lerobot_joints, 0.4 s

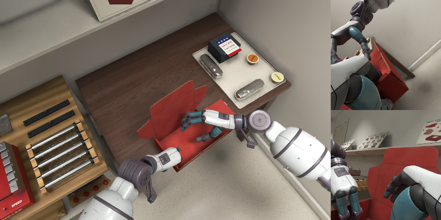R joints 1 31 -7 106 100 -40 -50, 538 -154 861, 22 69 -69, 71 37 60, 63, tips 21 16 153, 30 99 155, 6 100 154. L joints 41 38 -65 106 59 -45 -42, 510 -26 782, 23 -10 -97, 0 99 -10, 3, tips 23 -49 151, 30 -73 154, 5 -72 152. Torso joints 558. Base. Camera 263 86 1754, 42 -20 -89, -51 -86 -5
{"right_j1.pos": 0.9, "right_j2.pos": 30.9, "right_j3.pos": -7.2, "right_j4.pos": 105.6, "right_j5.pos": 100.0, "right_j6.pos": -39.9, "right_j7.pos": -49.6, "right_grip.pos": 53, "right_thumb_x.pos": 21.0, "right_thumb_y.pos": 16.5, "right_thumb_z.pos": 153.1, "right_index_x.pos": 30.0, "right_index_y.pos": 99.3, "right_index_z.pos": 154.7, "right_middle_x.pos": 5.5, "right_middle_y.pos": 99.7, "right_middle_z.pos": 154.5, "left_j1.pos": 40.8, "left_j2.pos": 37.5, "left_j3.pos": -64.7, "left_j4.pos": 106.3, "left_j5.pos": 59.4, "left_j6.pos": -44.8, "left_j7.pos": -41.6, "left_grip.pos": 3, "left_thumb_x.pos": 22.7, "left_thumb_y.pos": -48.7, "left_thumb_z.pos": 151.2, "left_index_x.pos": 30.1, "left_index_y.pos": -72.9, "left_index_z.pos": 153.9, "left_middle_x.pos": 5.4, "left_middle_y.pos": -71.8, "left_middle_z.pos": 152.5, "t1.pos": 557.6, "forward.pos": 0.0, "left.pos": 0.0, "turn_left.pos": 0.0}

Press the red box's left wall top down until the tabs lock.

{"right_j1.pos": 8.6, "right_j2.pos": 29.8, "right_j3.pos": -11.5, "right_j4.pos": 100.1, "right_j5.pos": 102.7, "right_j6.pos": -51.2, "right_j7.pos": -63.6, "right_grip.pos": 58, "right_thumb_x.pos": 20.9, "right_thumb_y.pos": 13.0, "right_thumb_z.pos": 153.1, "right_index_x.pos": 29.8, "right_index_y.pos": 102.8, "right_index_z.pos": 154.7, "right_middle_x.pos": 5.5, "right_middle_y.pos": 102.8, "right_middle_z.pos": 154.5, "left_j1.pos": 40.8, "left_j2.pos": 37.6, "left_j3.pos": -64.7, "left_j4.pos": 106.3, "left_j5.pos": 59.5, "left_j6.pos": -44.7, "left_j7.pos": -41.7, "left_grip.pos": 0, "left_thumb_x.pos": 24.2, "left_thumb_y.pos": -66.2, "left_thumb_z.pos": 144.2, "left_index_x.pos": 29.5, "left_index_y.pos": -58.8, "left_index_z.pos": 148.2, "left_middle_x.pos": 6.1, "left_middle_y.pos": -62.3, "left_middle_z.pos": 147.6, "t1.pos": 557.6, "forward.pos": 0.0, "left.pos": -0.1, "turn_left.pos": 0.0}
